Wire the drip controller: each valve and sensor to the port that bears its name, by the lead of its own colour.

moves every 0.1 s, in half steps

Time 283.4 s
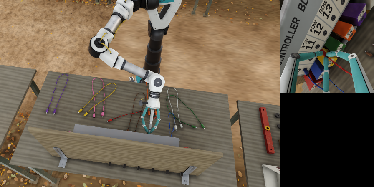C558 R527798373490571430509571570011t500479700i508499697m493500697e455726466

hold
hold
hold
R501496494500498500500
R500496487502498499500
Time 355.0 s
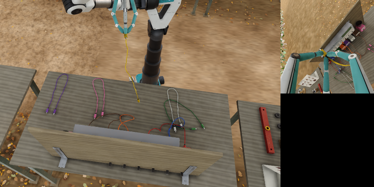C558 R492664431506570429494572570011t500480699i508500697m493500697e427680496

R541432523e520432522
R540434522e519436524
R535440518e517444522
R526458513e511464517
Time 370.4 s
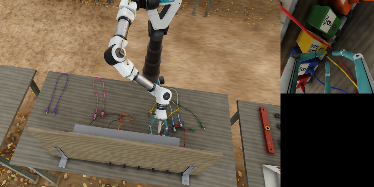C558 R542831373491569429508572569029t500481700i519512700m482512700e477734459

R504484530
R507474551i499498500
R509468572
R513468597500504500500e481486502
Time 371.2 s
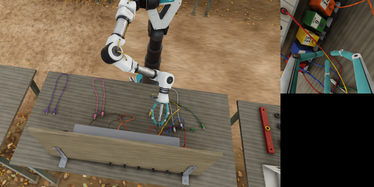C558 R545825401487570429513572568025t500481700i516509700m484510700e474732459

R517500634503522500500
R518506636503524500500
R517508634501524502500
R516512636501522502500
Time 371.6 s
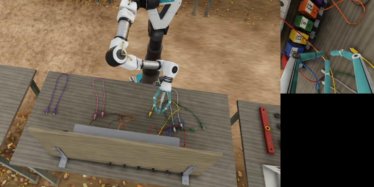C558 R547826423479571433522571567025t500481700i516509700m484510700e480739460

R513518633500522500500e551558510
R511526627500518500500
R506538607500516500500
R500548571501510502500
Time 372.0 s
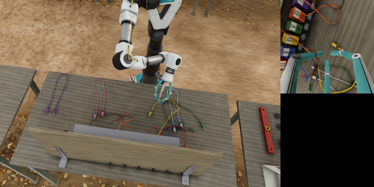C558 R548830445472571435529571565025t500481700i516509700m484510700e489749462

R494550538
R496534514500504500500
R497516505500502500500
hold
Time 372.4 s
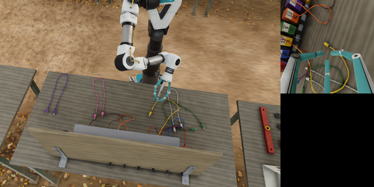C558 R547837449469571436531571564025t500481700i516509700m484510700e490755464

hold
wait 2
R500498500
hold
R500498500
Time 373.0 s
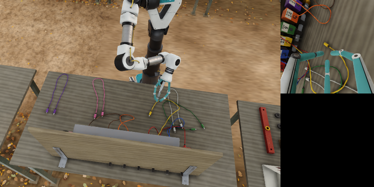C558 R547837449469571437531570564025t500481700i516509700m484510700e490755464

hold
hold
R489508483t500501500i499500500m501499500
R476518466500498500500t500505500i495498500m505497500
R462528449t500505500
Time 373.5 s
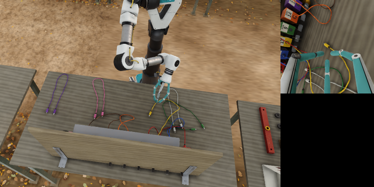C558 R545838447469571437531571564022t500483700i515509700m485509700e488754464

R458536444500496500500t500501500i499499500m501500500
R462544449t500511496i487492495m513492495
R471550457498496501500t500502500i499499500m501499500
R482550471t500509497i488493496m512493496
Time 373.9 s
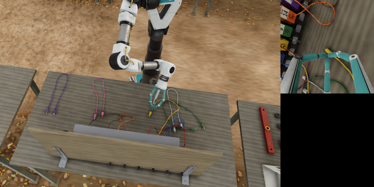C558 R539846437470571436530571564002t500492697i506503697m494503697e482753464

R491546482t500495502i505503502m495503502
R497536492e502508503
R499526496
R500514500
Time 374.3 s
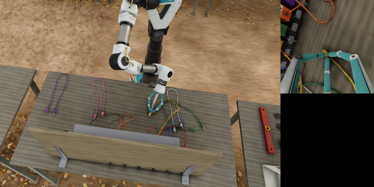C558 R537853435470570435529571564011t500487699i510506699m490505699e483755465

hold
Rm499501501
Ri501502501m499502501
Rt500501500
Rm499503501
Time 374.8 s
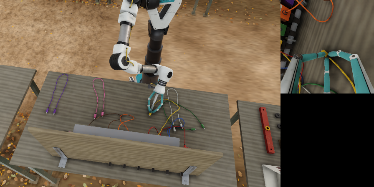C558 R537854435471570435529571564011t500487699i511505699m490505699e483755465

Rt500488500i478489490m521490490
Rt500486499m522489489
Rt500486499i480491490m520491490
Rt500499500i482499493m519498493
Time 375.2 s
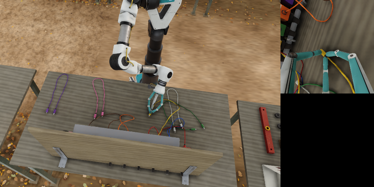C558 R537854435470570435529571564016t500472699i507498696m492498696e483755465

Rt500505501m518500494
Rt500507501
hold
hold
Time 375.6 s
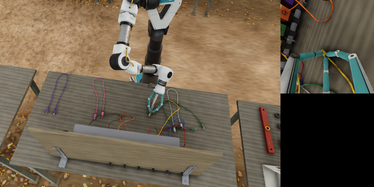C558 R537854435470570435529571564011t500479700i507499697m492499697e483755465

Rm518498493
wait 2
R501480502
R500458500
R498432497
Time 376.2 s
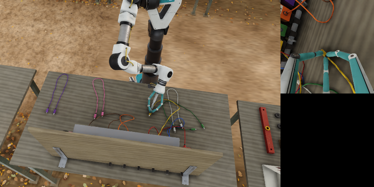C558 R537851435471570435529571564011t500479700i507499697m492499697e482754465

R494414492
R485396484500496500500
R477382477500492500500e440420486
R467376468500490500500e429410490
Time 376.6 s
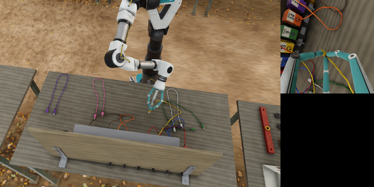C558 R535836432472571435528571565011t500479700i507499697m492499697e475745463

R462376461500488500500e419406498
R453382453500486500500e411408510
R448388447498486501500
R440396438498484501500
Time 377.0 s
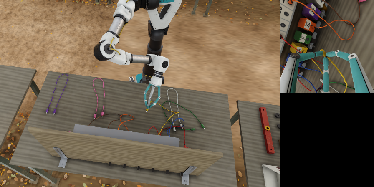C558 R527816424477571433523571567011t500479700i507499697m492499697e461729463

R436406428500484500500
R428420419500484500500
R426434413500484500500e399460562
R423450406497484500500e408482565
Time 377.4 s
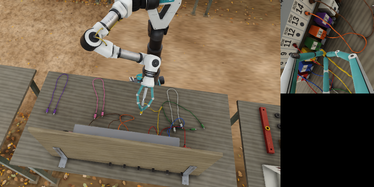C558 R516802411484571432516570569011t500479700i507499697m492499697e444718472

R423462400497486500500
R425472396497486500500
R434482394498488501500
R447490401
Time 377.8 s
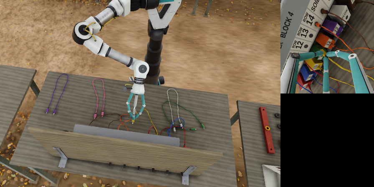C558 R503797393490571430511571570011t500479700i507499697m492499697e433716480

R463496412500494500500
R477500429
R488502446
R495502471
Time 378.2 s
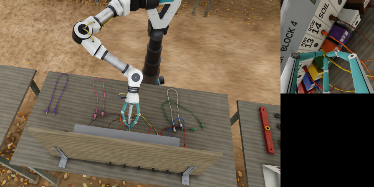C558 R498797379491571430509570570011t500479700i507499697m492499697e434715479

hold
R502498499
hold
hold
hold
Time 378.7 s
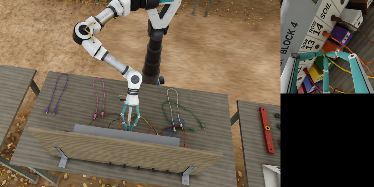C558 R498798377491571430509571570011t500479700i507499697m492499697e434716479

R501496494
R500498487
R499498480
R500498477498498501500
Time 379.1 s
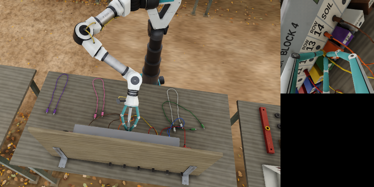C558 R497798375491571430509571570011t500479700i507499697m492499697e435716478

R499496480
R499496483
R498492484
R498490481
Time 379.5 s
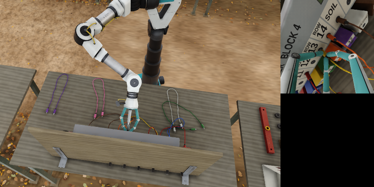C558 R497798372492570429508571570011t500479700i507500697m492500697e436716477

R498488478
R496488475
R495488474
R493488472
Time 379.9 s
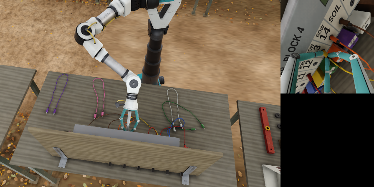C558 R496796369492571430508571570013t500479700i507505697m492505697e437715476

R493490472
R492488471
R493490472e506494495
R494492477497502500500e505496496
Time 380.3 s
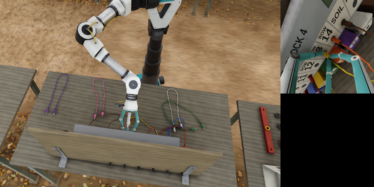C558 R496795368492571430508570571019t500479700i507511697m491511697e438715476

R496498485e502500499
R499504496e498504501
R500506503e495506504
R502508509e495506504
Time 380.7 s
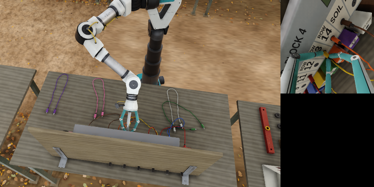C558 R496796368492571430508570570016t500479700i507508697m492508697e438714476

R503508513
R504506518
R504504515
hold
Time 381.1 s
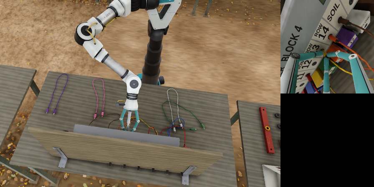C558 R497798370492570429509571570011t500479700i507500696m492501697e437715476

hold
hold
Rt500503499i510511503m491510503
Rt500503500i512513504m489512504
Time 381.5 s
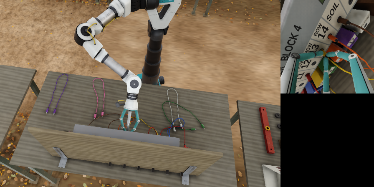C558 R497798370492570429509571570012t500479700i508500697m492500697e437715476

R503496508t500503500i513514504m488514504
R501490514t500503500i506504502m495504502
R503484526i499498500m501499500
R504474548m503497499
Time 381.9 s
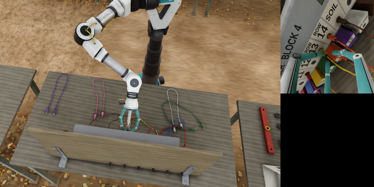C558 R497797372492570429508571570028t500483700i519512700m482512700e436715477

R507466571t500499500
R507466596
R505470616m500499500
R501484630e448502554
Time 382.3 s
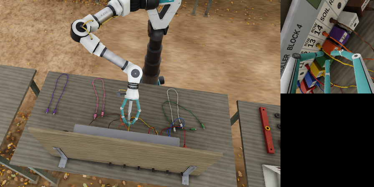C558 R498792386492570429508571570025t500482700i517510700m484510700e430714483

R494500635e449506555
R482518632
R467532626
R448544615
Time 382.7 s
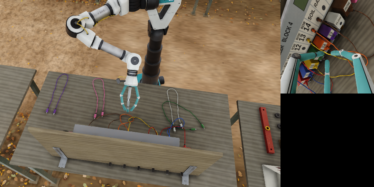C558 R495794408492570429508571569025t500482700i517510700m484509700e421716493

R432550605
R422556595502500499500
R413560587
R408562578
